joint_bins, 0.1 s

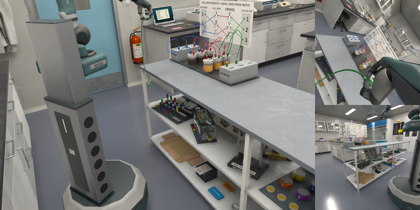R joints 25 -14 129 26 -17, 429 -170 1221, -4 -18 -98, 98 -20 0, 2, tips 18 34 106, 19 57 108, 6 45 63. Torso joints 724. Base. Camera -797 -1131 1437, 71 55 -44, 58 -81 -8

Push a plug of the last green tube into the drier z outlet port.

128 128 128 128 128 0 128 128 128 128 128 128 128 128 128 135 128 128 128
